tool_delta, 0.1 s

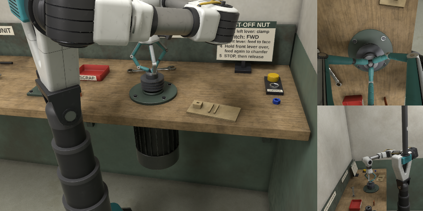R -58 520 1098, 1 100 0, -75 0 -66, 15, tips 0 -12 166, 14 5 166, -11 9 167. Base. Camera 598, -3 51 86, 100 6 0

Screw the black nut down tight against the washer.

R499500500500500512485t500515490i476494487m518484487 B500500500
